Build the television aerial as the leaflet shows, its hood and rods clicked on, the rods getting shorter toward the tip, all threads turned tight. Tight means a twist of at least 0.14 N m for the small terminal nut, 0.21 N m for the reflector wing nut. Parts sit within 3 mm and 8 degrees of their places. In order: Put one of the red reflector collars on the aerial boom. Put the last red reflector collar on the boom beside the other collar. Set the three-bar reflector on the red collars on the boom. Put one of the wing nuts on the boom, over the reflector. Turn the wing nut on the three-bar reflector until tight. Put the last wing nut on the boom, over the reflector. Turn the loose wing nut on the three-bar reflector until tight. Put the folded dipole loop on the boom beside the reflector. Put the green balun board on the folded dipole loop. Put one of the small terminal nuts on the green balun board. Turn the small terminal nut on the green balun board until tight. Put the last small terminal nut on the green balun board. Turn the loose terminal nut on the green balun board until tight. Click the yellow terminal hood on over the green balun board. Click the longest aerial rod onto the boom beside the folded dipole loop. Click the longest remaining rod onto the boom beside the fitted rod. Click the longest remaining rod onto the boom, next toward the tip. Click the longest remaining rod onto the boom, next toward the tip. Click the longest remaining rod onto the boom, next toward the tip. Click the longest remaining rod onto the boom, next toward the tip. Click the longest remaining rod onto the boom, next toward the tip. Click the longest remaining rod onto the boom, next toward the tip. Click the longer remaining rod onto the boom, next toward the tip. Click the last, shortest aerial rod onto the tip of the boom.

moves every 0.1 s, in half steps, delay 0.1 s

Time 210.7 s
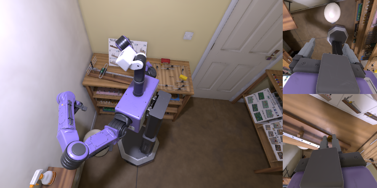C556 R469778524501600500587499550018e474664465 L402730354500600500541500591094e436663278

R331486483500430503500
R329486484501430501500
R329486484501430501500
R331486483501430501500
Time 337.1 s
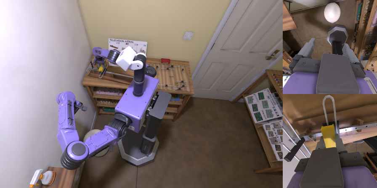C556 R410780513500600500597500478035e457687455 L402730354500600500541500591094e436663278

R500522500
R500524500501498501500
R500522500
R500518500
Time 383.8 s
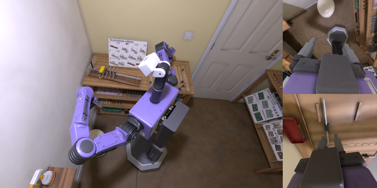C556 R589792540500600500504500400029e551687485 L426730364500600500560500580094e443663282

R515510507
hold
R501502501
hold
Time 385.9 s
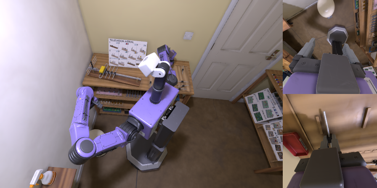C556 R593803542500600500497500400015e555696488 L426730363500600500560500580094e443663282

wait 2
R497472500e487484496
R494444500e483464491
R485426496500496500500e472448485
R472426491500492500500e471446484
R459442487499486501500e462454481
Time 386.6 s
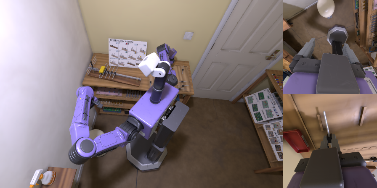C556 R592796542500600500497500400015e553691487 L426730364500600500560500580094e443663282

R442460483499482501500e457458478
R413472476499474501500
R380476468500466500500
R352476459500458500500
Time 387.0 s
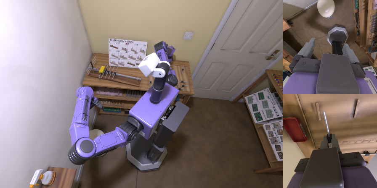C556 R584789539500600500506500400015e547684483 L426730363500600500560500580094e443663282

R338474453499454499500
R332476451499452499500e406460435
R330478451497450500500e411466431
R331480452499450501500e415474429
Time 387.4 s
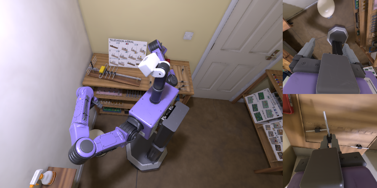C556 R557784532500600501532500405015e529675472 L426730363500600500560500580094e443663282

R331480452499450501500
R331480452499452501500
R328478452500452500500
R328480452500452500500
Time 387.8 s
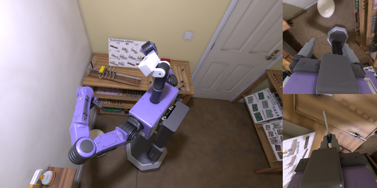C556 R531781525500600500556500417015e517671461 L426730363500600500560500580094e443663282

R328480452500450500500
R331482452499450501500e449508438
R330484453499452501500
R331486452499452501500
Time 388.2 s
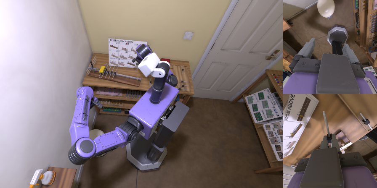C556 R504778517500600500576500435015e509672450 L426730363500600500560500580094e443663282

R328488452500452500500
R328488452500450500500e472524474
R331490452500452500500e480526491
R344500456499456501500e486534505
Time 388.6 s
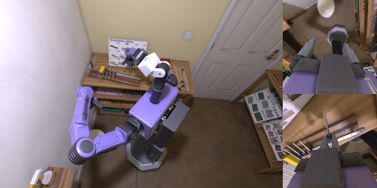C556 R480776511501600500589500455015e504675445 L426730363500600500560500580094e443663282

R362512464500462503500
R401530473500474503500
R439542483
R472540491
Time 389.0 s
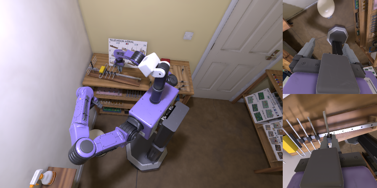C556 R458777504501600500597499475015e501681446 L426730363500600500560500580094e443663282

R489528497
R497514500
hold
R500502500
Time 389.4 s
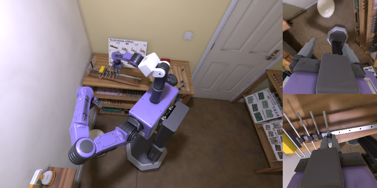C556 R454783503500600500597500477015e500686447 L426730363500600500560500580094e443663282

hold
hold
R499508501
R500514503
R500518503
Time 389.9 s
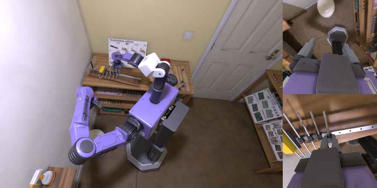C556 R454783503500600500597500477015e500686447 L426730363500600500560500580094e443663282

R501516501
R500516500
R500516500
R500518500
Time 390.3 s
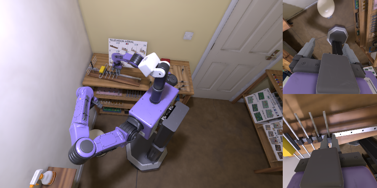C556 R454786503500600500597500477015e500688448 L426730363500600500560500580094e443663282

R500518500
R500518500
R500516500
R500512500
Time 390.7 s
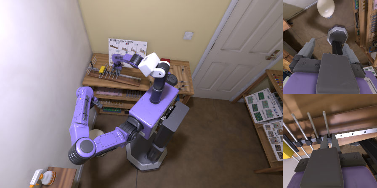C556 R454789503500600500597500477015e499690448 L426730363500600500560500580094e443663282

hold
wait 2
R500512500
R501518499
R501522499
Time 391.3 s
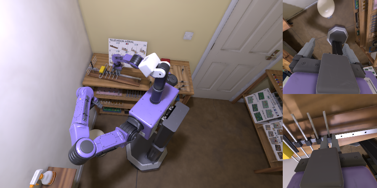C556 R454789503500600500597501477015e499691449 L426730363500600500560500580094e443663282

R501524499
R500524500
R500522500
R500516500
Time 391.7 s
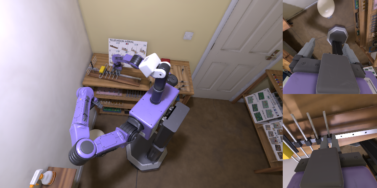C556 R454790503499600501597501477015e499691449 L426730363500600500560500580094e443663282

R500508500
R500502500
R500498500
R500496500
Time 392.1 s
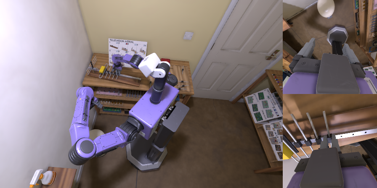C556 R454790503500600500597500477015e499690449 L426730363500600500560500580094e443663282

hold
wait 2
R500496500500500500511
hold
hold
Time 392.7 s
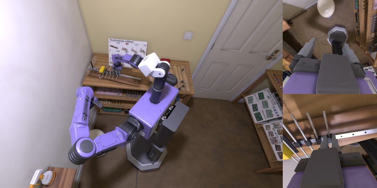C556 R454790503500600500597500477015e499690449 L426730364500600500560500580094e443663282

hold
hold
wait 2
R504474499
R511450497
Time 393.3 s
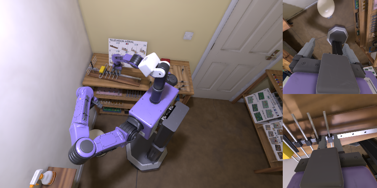C556 R454789503500600500597500477026e500690448 L426730363500600500560500580094e443663282

R538436496500506500500
R572444494500516500500
R612466489500526500500e536410485
R642488485499534499500e541412488
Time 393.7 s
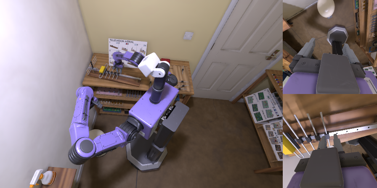C556 R458781503500600500597500475026e501682446 L426730363501600500560500580094e443663282

R663504481499538499500e545420495
R671510482499540499500e545432498
R674512482499542499500e548440504
R674512482499542499500e551448512
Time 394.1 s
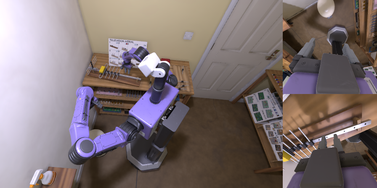C556 R481780501500600500590501457026e508668445 L426730363500600500560500580094e443663282

R674512479499542499500
R674514482499542499500
R674514482499542499500
R674514482499542499500
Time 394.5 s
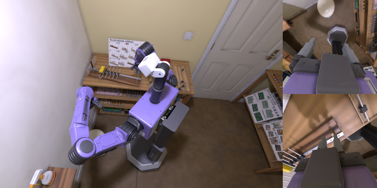C556 R508782498499600500578501438026e517660448 L426730363501600500560500580094e443663282

R673512480500542497500
R673512480501542499500
R673512480501542499500
R673514480499542499500
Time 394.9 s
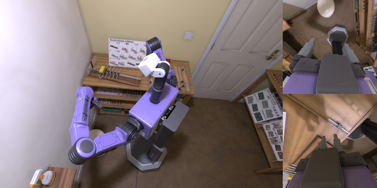C556 R539784496499600500560501420026e534655457 L426730363501600500560500580094e443663282

R673514480499542499500
R674514479499542499500e605502543
R670514475500542497500
R663514470500540497503
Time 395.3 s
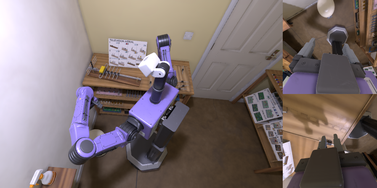C556 R562786493499600500543500410026e547654463 L426730363501600500560500580094e443663282

R638512470500534497500
R609510472500526497500
R587508475500522497500
R577508473501520499500
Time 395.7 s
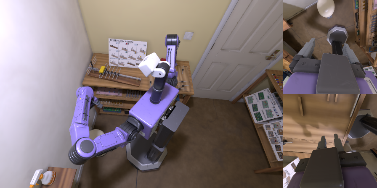C556 R585788488499600500524500403029e562655467 L426730363500600500560500580094e443663282

R591510459500524500500
R610512441500530500500e571514501
R624514424499534499500e565522507
R620516417499534499500e552528514
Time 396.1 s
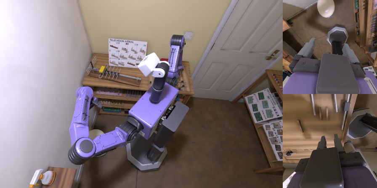C556 R599789483499600500512500401029e573656467 L426730363501600500560500580094e443663282

R593520432500528497500e541532519
R563524453501518499500e527534522
R534520475501510499500e514528520
R519514488e504520516
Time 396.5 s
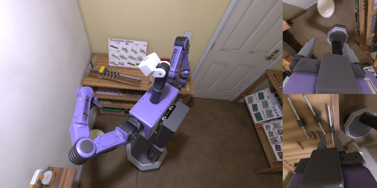C556 R616793471499600500495500400029e581662470 L426730363500600500560500580094e443663282

Re498510510
hold
hold
hold
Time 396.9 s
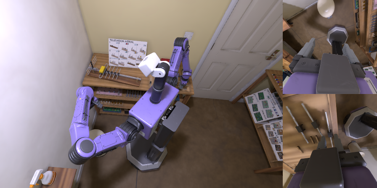C556 R617794470500600500493500400029e581664471 L426730363500600500560500580094e443663282

hold
R500512500499500499494
R499522499e507518510
R499534499e510530519
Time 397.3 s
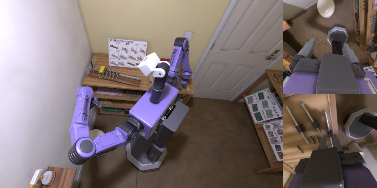C556 R617795470500600500493500400023e581664471 L426730363500600500560500580094e443663282

R500538500e508536523
R500534500e504534521
R500528500e504528516
R500520500e501522513
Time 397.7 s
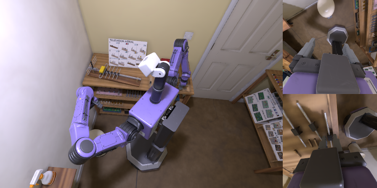C556 R617801470500600500493500400023e582669475 L426730363500600500560500580094e443663282

R500512500e498516510
Re496510507
R500504500
hold
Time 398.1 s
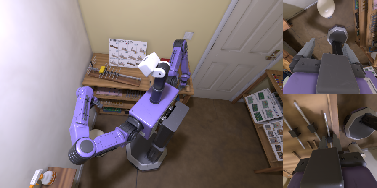C556 R617803470500600500494500400023e582672476 L426730363500600500560500580094e443663282

hold
hold
R500500500500502500477
hold
hold
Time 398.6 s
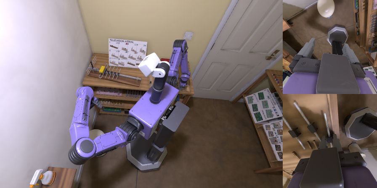C556 R617803470500600500493500400015e582672477 L426730363500600500560500580094e443663282

hold
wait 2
R499472499
R494444503500498500500
R479418515500494500500
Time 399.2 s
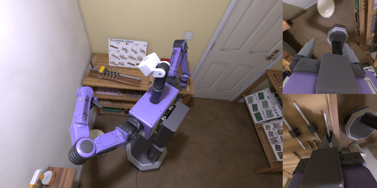C556 R617801470500600500493500400015e580670476 L426730364500600500560500580094e443663282

R460412530500490500500
R448430536499486501500
R447454537499484501500
R443476541499482501500
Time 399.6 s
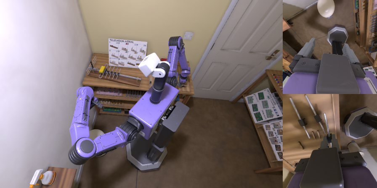C556 R612789474501600500498500400015e566662473 L426730363500600500560500580094e443663282

R434486547500480503500
R414488555501474501500e428488486
R397486558501470501500
R403488549500472500500
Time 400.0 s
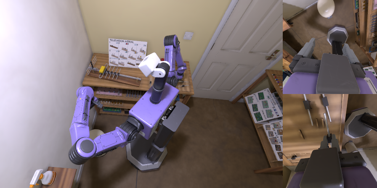C556 R603786481500600500508500400015e559660471 L426730364500600500560500580094e443663282

R417490535500476500500
R426490527500478500500
R419490526500478500500
R393488528500472500500
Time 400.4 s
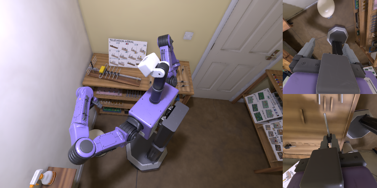C556 R587784488501600500523500403015e546658467 L426730363500600500560500580094e443663282

R364484529499464501500
R343482527499458501500e405492439
R333480523500456503500e402496430
R331482518501456501500
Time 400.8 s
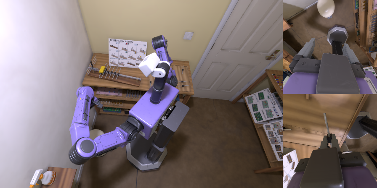C556 R570782492501600500538499408015e536657461 L426730363500600500560500580094e443663282

R331482516500456503500
R330484514499456501500
R327484514499456501500
R326486513499454501500e437520438
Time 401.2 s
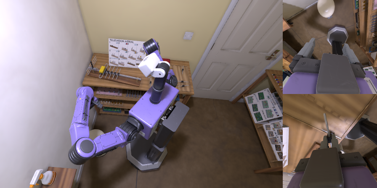C556 R540779495501600500562499421015e519658447 L426730363500600500560500580094e443663282

R326488513500454503500e451518453
R326490513500454503500e464518468
R327490514500456503500e479514487
R327490514501456501500e483518500
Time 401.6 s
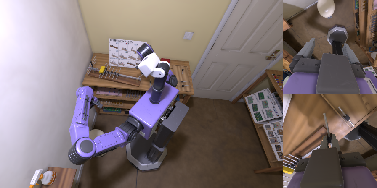C556 R516778497501600500577499436015e512660441 L426730363500600500560500580094e443663282

R329490516501456501500e484524510
R327490514501456501500
R330492514500456503500
R343504513500460503500
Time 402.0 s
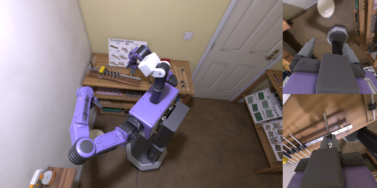C556 R486776499501600500591499460015e508666441 L426730363500600500560500580094e443663282

R363518510500464503500
R402534508
R442544506
R473538504501496501500
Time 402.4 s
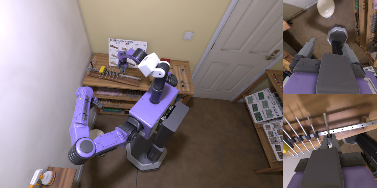C556 R465779501500600500597500477015e503676445 L426730363500600500560500580094e443663282

R489526503
R496514501
hold
hold
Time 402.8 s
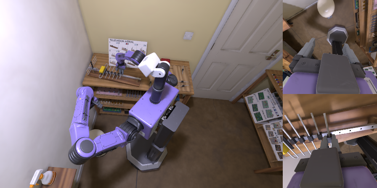C556 R463783501500600500597500477015e502679446 L426730363500600500560500580094e443663282

hold
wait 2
R503504500
R501510501
R501514501
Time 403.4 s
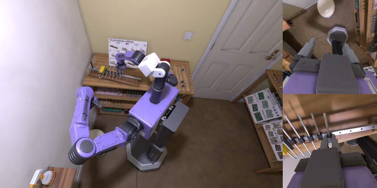C556 R463784501500600500597500477015e502679446 L426730363500600500560500580094e443663282

R501516501
R501514501
R500514500500498500500
R500516500
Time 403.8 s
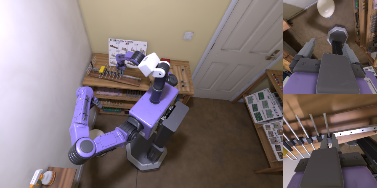C556 R463786501500600500597500477015e502681447 L426730363500600500560500580094e443663282

R500520500
R500520500500500500500
R500518500
hold
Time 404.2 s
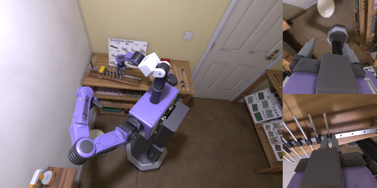C556 R463789501500600500598500478015e501683447 L426730363500600500560500580094e443663282

hold
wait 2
R500512500
R500518500
R500522500
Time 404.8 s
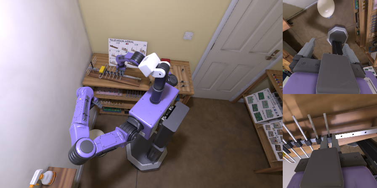C556 R463789501500600500598500478015e501683448 L426730363500600500560500580094e443663282

R501524499
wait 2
R501516501
R501508501
R501502501
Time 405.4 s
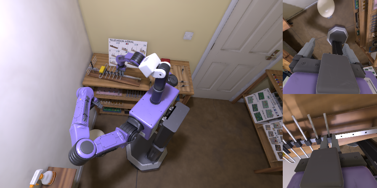C556 R463790501499600501598501478015e501683448 L426730363500600500560500580094e443663282

R500498500
R500496500
hold
hold
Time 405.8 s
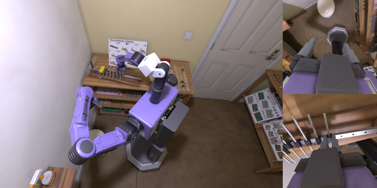C556 R463790501500600500598500478015e501683447 L426730363500600500560500580094e443663282

hold
R500496500499500501511
hold
hold
hold
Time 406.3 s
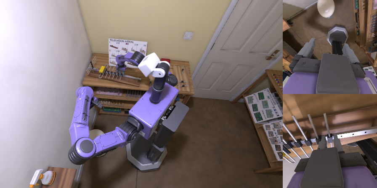C556 R463789501500600500597500478026e501682447 L426730363500600500560500580094e443663282

hold
hold
R504474501
R513448502
R541436508e519446485
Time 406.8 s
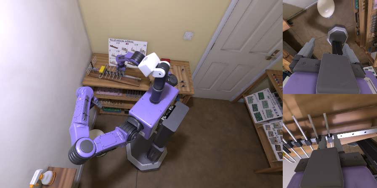C556 R463788501500600500597500478026e502680447 L426730364500600500560500580094e443663282

R576444515
R616468525
R645490532
R665506535
